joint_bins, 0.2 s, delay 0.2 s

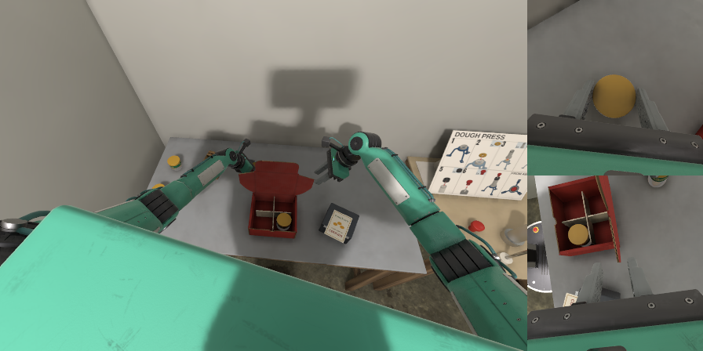R joints 43 17 -51 71 67 -80 -66, 626 -35 230, -10 47 -88, 98 20 -1, 34. L joints 30 19 -33 45 69 -35 -53, 722 242 61, 52 -42 -75, -62 -78 1, 58. Torso joints 917. Base. Camera 125 22 916, 54 16 -83, 29 -96 0

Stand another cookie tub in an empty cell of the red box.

128 128 128 128 128 128 128 79 128 128 128 128 128 128 128 125 128 128 128 128
